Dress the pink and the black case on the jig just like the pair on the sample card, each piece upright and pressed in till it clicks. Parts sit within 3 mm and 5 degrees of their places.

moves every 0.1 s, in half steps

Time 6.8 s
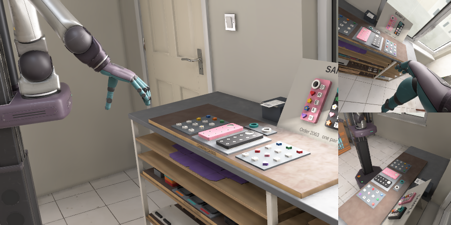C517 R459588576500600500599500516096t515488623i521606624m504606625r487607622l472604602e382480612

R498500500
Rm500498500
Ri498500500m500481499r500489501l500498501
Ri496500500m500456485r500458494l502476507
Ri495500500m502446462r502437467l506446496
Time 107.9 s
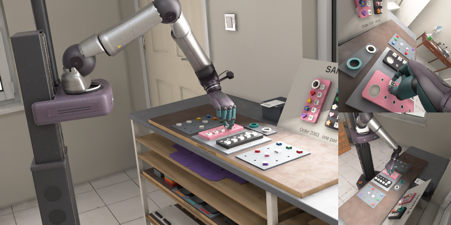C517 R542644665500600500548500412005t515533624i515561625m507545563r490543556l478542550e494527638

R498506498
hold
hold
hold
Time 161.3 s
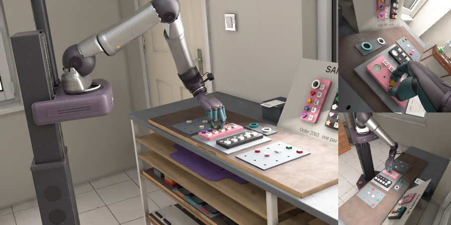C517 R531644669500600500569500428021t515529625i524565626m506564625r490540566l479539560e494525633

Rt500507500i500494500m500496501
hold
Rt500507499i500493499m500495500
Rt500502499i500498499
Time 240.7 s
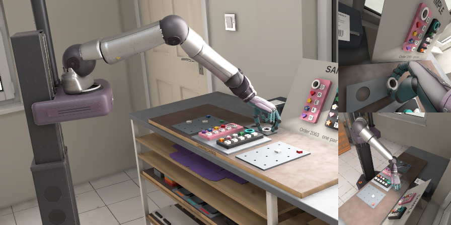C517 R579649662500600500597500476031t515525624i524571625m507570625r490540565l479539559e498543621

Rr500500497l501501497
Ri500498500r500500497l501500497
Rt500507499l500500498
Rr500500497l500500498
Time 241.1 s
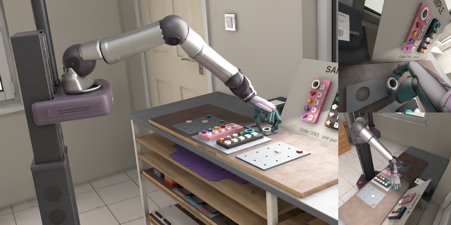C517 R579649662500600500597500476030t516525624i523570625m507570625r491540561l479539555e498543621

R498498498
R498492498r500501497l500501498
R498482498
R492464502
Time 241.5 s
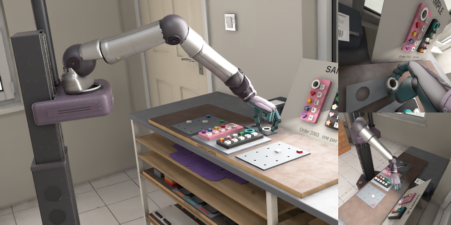C517 R579649662500600500597500476030t515525624i523570625m507570625r491541558l479540552e498542620

R483448505t499508499r499501499l500501499
R456444516
R428452528500498500500
R406468538r500501499l500501499e479446498
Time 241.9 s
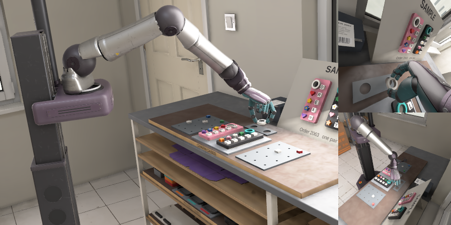C517 R573640664500600500597500476030t515525625i523570625m507570625r490541557l478541552e495533619

R394484545e484458503
R393496545
R396504542500498500500
R411512535
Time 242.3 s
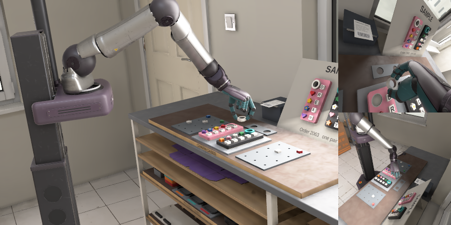C517 R554638672501600500597499477030t515525625i523570625m507570625r490542556l478542551e492526621

R432518527
R461522518
R481522510
R493516505
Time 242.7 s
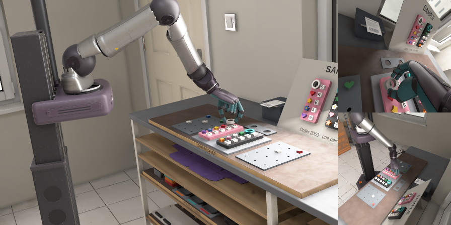C517 R546642676500600500597499478030t515525625i523570625m507570625r490542556l478542551e493527623

hold
hold
R500498498
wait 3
R498500500
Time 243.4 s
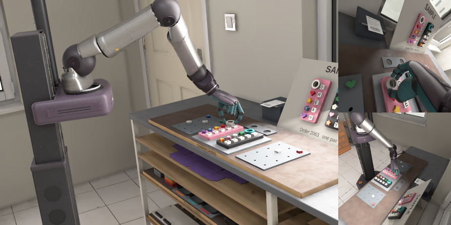C517 R546643676500600500597500478030t515525625i523570625m507570625r490542556l478542551e494528624

R498504502
R498508502
R498508500
hold
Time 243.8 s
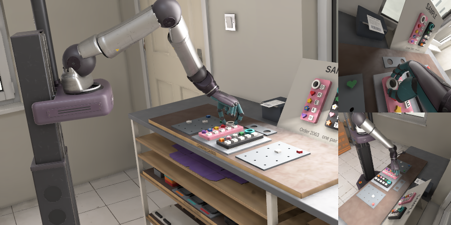C517 R546644677500600500597500478030t515525625i523570625m507570625r490542556l478542551e494528624

R498502498
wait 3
Rt500504499i500499499m500497499
Rt501500500i500499500m500499500
Rt500498500i500502500m500502500
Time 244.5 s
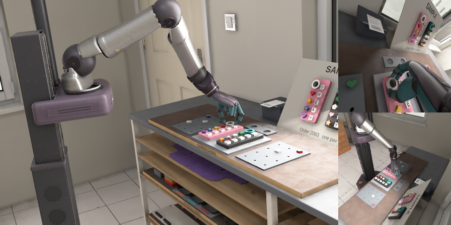C517 R546645677500600500597500478031t515524625i524570625m507570625r490542556l478542551e494529624

Rt500496500i500505500m500504500
Rt500493500i500506500m500506500r500499502l500499501
Rt500495500i500503500m500504500r500497503l501497503
Rm500501500r500499506l500499504
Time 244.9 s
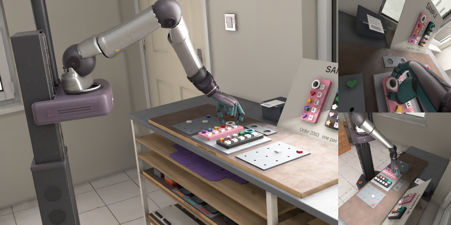C517 R546645677500600500597500478042t515518625i524575625m507576625r490541558l478540552e494529624

Rr500500504l500499503
Rr500499503l500501504
Rr500500502
Rr500500502
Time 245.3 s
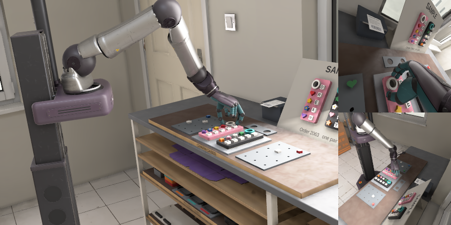C517 R546645677500600500597500478042t515518625i524575625m507576625r490539563l478540557e494529624

Rr500500502l500500501
R500490498r500500502
R500476498r500500502l500499501
R498472500l501499502
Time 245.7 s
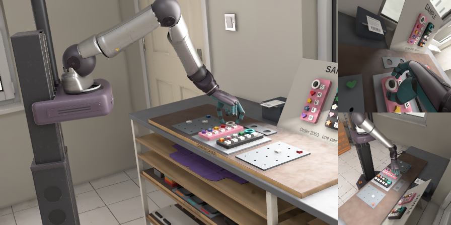C517 R546643677500600500597500478042t515518625i524575625m507576625r490540565l478540558e494528624

R498478498
R498490498
hold
hold
Rt500507499i500495500m500494500
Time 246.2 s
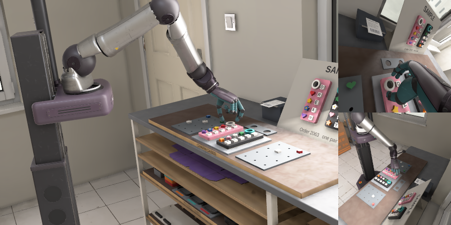C517 R546641677500600500597500478042t515518625i524575625m507576625r490540566l479539560e493526624

Rt500513499i500489500m500488500
Rt500512500i500489500m500488500
Rt500501500i500499500m499500500
Rt501510497i499496499m499495498r500501499l500500499
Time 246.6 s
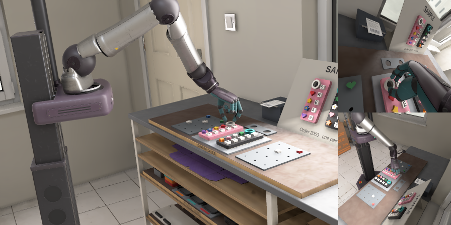C517 R546641677500600500597500478023t515528624i524566625m506566625r490540566l479539560e493526624

Rt500503500i500496500m500497500r500501500l500499500
Rt500502501i500497501
Rt500498501i500501500m500500501r500500501
Rt502516495i499492498m500491497r500500498l500501498
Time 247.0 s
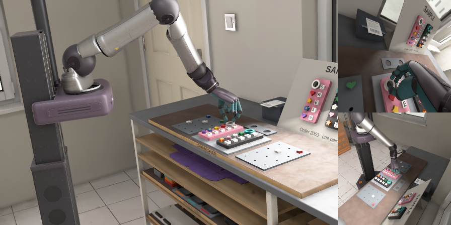C517 R546641677500600500597500478014t515533624i523563625m506562625r490540566l479539560e493526624

Rt500501500i500499500m500499500r499500500l500501500
Rt501508497i500495499m500496498r500500499l500500499
Rt499492502i501503501m500504501r500500501l500500501
Rm500503501
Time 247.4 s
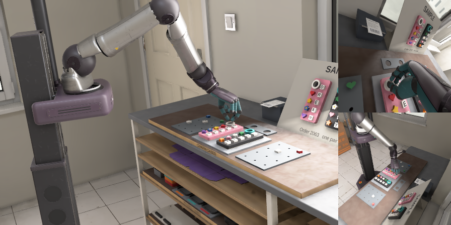C517 R546641677500600500597500478007t516537623i524560625m506559624r490540565l478539559e493526624

hold
hold
R498504498
R498508498e505514495
R498514498
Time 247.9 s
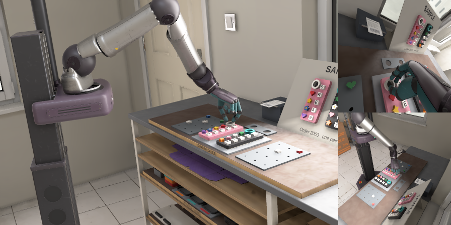C517 R546642677500600500597500478013t515533624i524561625m506561625r490541566l478539560e493526624

R498516498
R500518500
R498522500
Rm500501501
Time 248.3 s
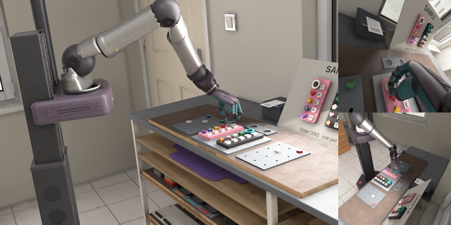C517 R546643677501600500597499478014t515531624i524560625m506560625r490541566l478539560e494528624

Rt501501501
R494520499m500503501
Rt501503500i500503502m500503502
Ri501504502m500503502
R496516499m501503502
R496502499t502503500m501504502
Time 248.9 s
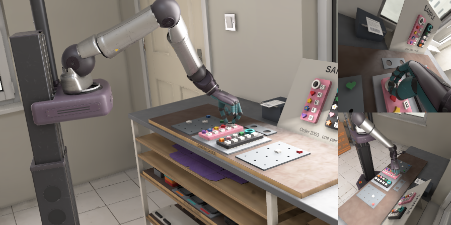C517 R546643677502600500597498477014t514531625i523559625m506560625r490541566l478539560e494528624

R493482497t502498500i501510502m501510502
R489458494500502502500t501483499i501523501m500524501
R479436486t500472499i499533499m500531499
R447436469500504500500t499477499i499520498m499520498
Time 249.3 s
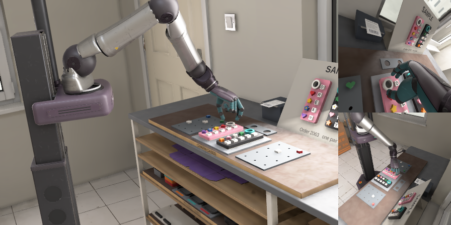C517 R545639676500600500597500477040t516522625i525576627m507577627r490541566l478539560e491523623

R417450451500506500500i499507499m500507499e454438462
R396472436500506502500m500499500e455448454
R387486430500506502500t500499500e456458453
R385496428500506502500e459464457
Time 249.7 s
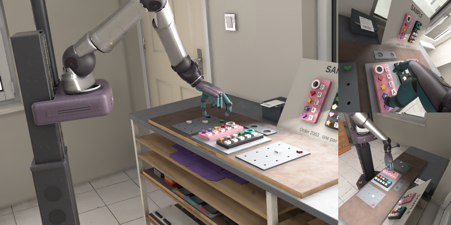C517 R529631666500600500596500474071t515504624i523590625m507590625r490541566l478539560e483513615

R382500427500506500500e460468459
R383500429500506500500e460474461
R387500430500506500500e462478460
R401500440500506502500e469484465
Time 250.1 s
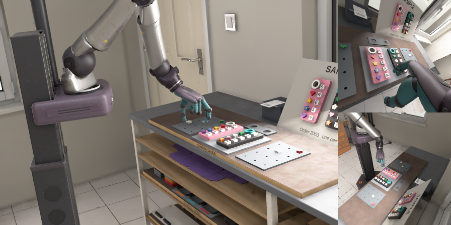C517 R509631654501600500595499470070t515504624i523590625m507589625r490541566l478539560e476508608

R419500450500506502500e476490472
R450500471e487494484
R475500486e493498493
hold
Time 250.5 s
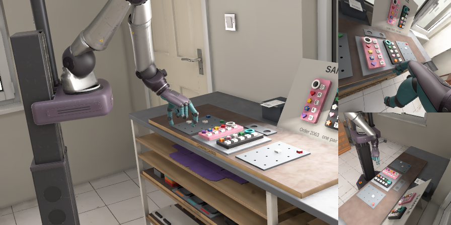C517 R499631647500600501595500468070t515504624i523590625m507589625r490541566l478539560e473507604

hold
hold
hold
hold
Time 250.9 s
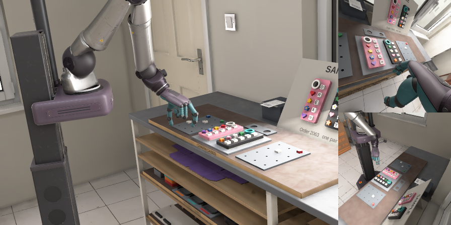C517 R498631647500600500595500468070t515504624i523590625m507589625r490541566l478539560e473506604

hold
hold
hold
hold
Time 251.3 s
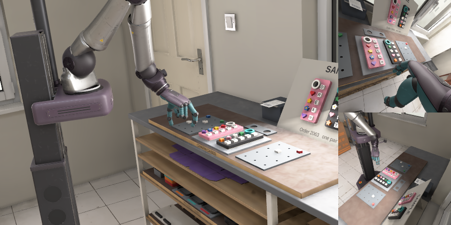C517 R498631647500600500595500468070t515504624i523590625m507589625r490541566l478539560e473506604

done
